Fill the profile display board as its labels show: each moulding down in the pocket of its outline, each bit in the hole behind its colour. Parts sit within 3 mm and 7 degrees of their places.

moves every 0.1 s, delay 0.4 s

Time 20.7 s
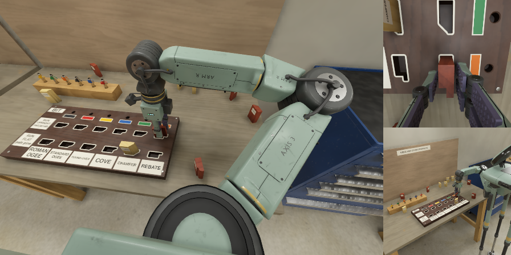C551 R471600327495600500514500599027e562550309 E509552

R500471500
R500468501
R504475511500497500500
R510488526501491499500
R515497541501481499500
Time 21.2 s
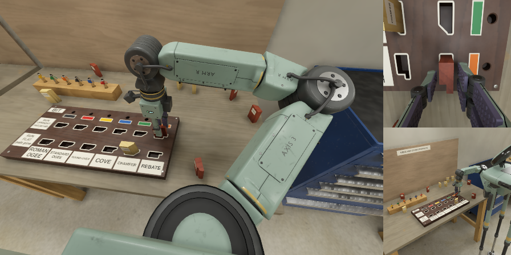C551 R471596327495600501514500599033e562548308 E509552

R519500551501469499500e499510506
R522500556501461498500e497506506
R523499558502458498500e494500506
R522500558502458498500e491500508
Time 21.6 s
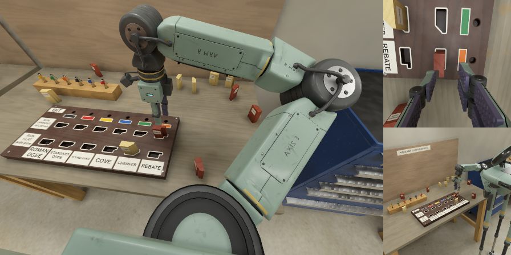C551 R473586332495600501508499600033e561546308 E509552

R524500559502457498500e488495508
R523501559502457498500e485498511
R523501559502458498500e481504516
R522504558502459498500
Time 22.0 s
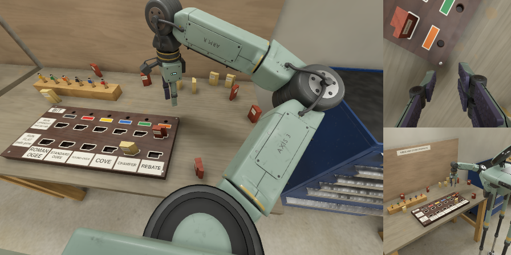C551 R482586356496600499456499590033e559549311 E509552

R522506558502461499500
R519509549502470499500
R514514535502483498500
R508512521502493499500
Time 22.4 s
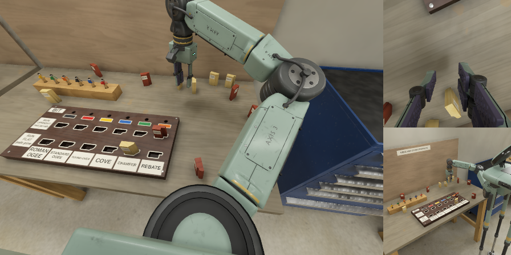C551 R493586381498600499411499545033e552549317 E509552

R503506509
hold
hold
hold
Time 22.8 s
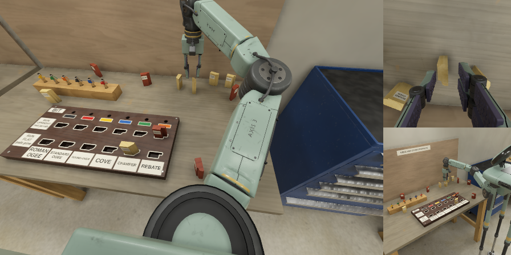C551 R501590402500600499400500503033e542553325 E509552

hold
R501508500499500499500
R502517500
R502522500
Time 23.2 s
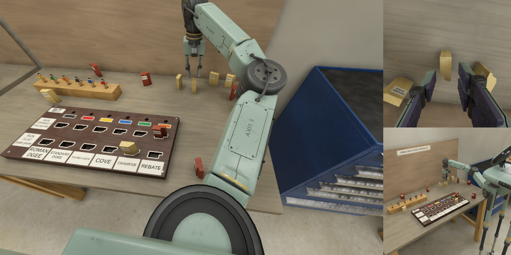C551 R502592404500600500400500501033e541554326 E509552

R501522500
R500517500
R500512500500501500467
R500506500
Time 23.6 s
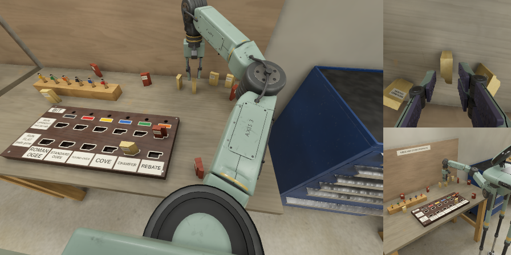C551 R502595404501600500400501501033e541555326 E509552

R500503500
hold
hold
hold
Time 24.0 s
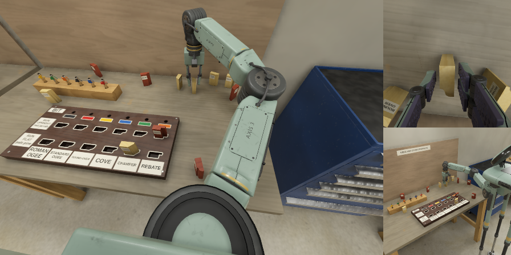C551 R502603404501600500400501502032e543559326 E509552

hold
R499487499
R496473497500502500500
R488463491500505500500
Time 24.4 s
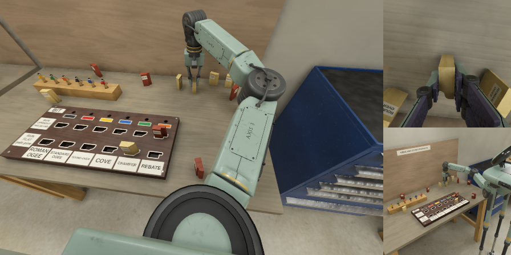C551 R502604404501600500400501502018e543560326 E509552

R480461485500509500500
R471465478500514500500
R462472471500518501500
R455481465499520501500
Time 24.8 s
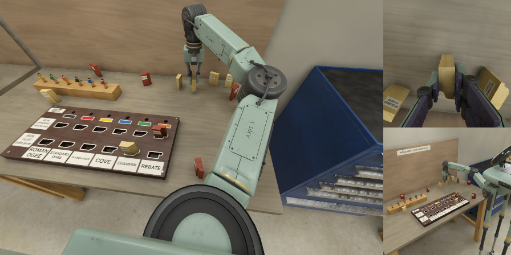C551 R501598403500600500400500503018e542557325 E509552

R451488462499522500500
R450494462499522500500
R450498463499522501500
R450500462499522501500
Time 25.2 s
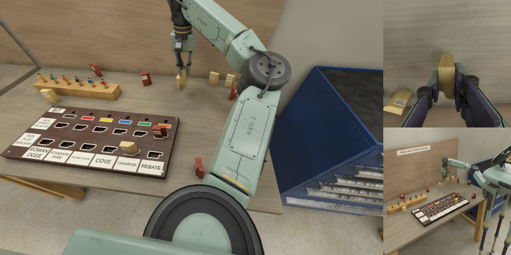C551 R489583394500600501403500523018e540548324 E509552

R449500461499523501500
R448500461499523501500
R449500461500523501500
R449501461500523501500
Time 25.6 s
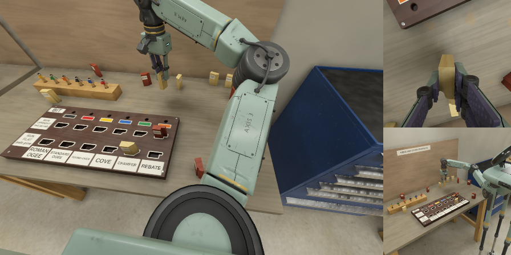C551 R468579378501600500415501553018e536544324 E509552

R450501462499522501500e468495506
R450500462499522501500e464501508
R449500462499523501500e462497504
R449500461500523501500e458501505
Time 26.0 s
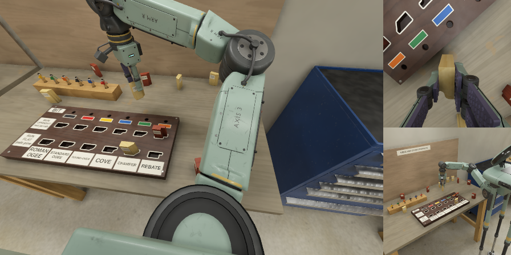C551 R445579361500600500438500578018e526539326 E509552

R450501462500523501500e456503504
R450504463499522501500e456499499
R450507462499521500500e452506499
R454513465500517500500e455512499
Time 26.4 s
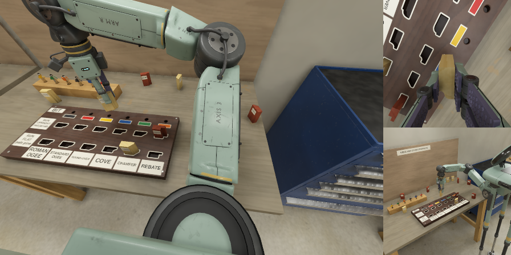C551 R423579344500600499468501595018e510536328 E509552

R459519469500513501500
R470523478500508501500
R484524488
R495518496
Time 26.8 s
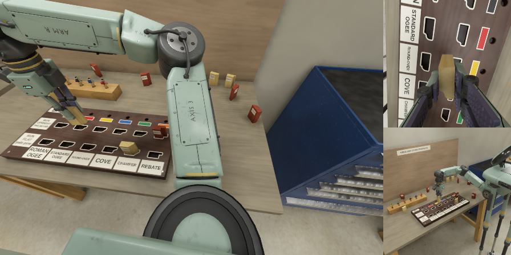C551 R401581328500600498500502600018e490538329 E509552

R499511499
hold
R500501501
hold
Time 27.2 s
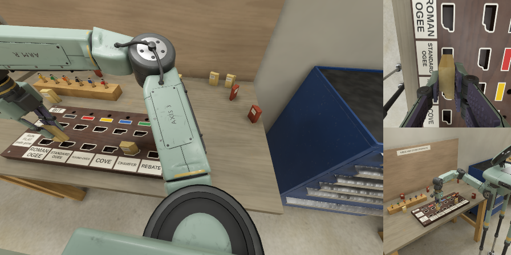C551 R388591318500600499513501599018e477542328 E509552

R500500500
hold
hold
R500501501500501500500
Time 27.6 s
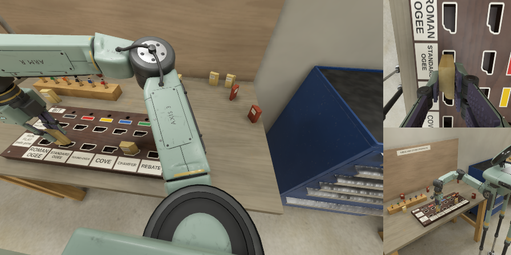C551 R387593317499600499513502599018e477543328 E509552

R500503501
R499504501
R499505501
R500505500
R500505500
R500505500
